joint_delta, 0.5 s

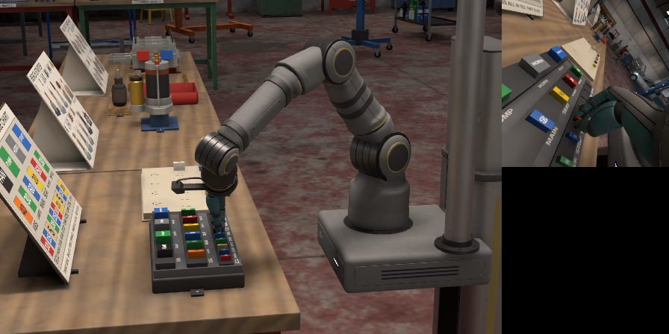R joints -29 28 5 94 -30 89 140, 418 119 41, -4 -5 -100, -13 -99 5, 3, tips 12 31 104, 21 45 106, 6 48 105. Torso joints 444. Base. Camera 534 1672 628, -11 -95 -29, -99 12 -1

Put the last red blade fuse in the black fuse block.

R501500500501500499500512t501495500i499507500m500506500 B500500500
